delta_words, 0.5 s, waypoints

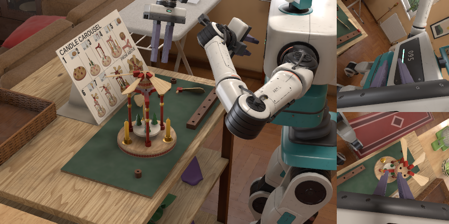R -27 810 1605, -13 91 -40, -88 -29 -39, 28. L 252 744 1558, 53 45 72, 51 -84 16, 32. Base. Camera 1109, 0 53 85, 100 0 0

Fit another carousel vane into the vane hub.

R right 37 down 26 away 48 tipaway 6 ccw 33 tipleft 10 L right 0
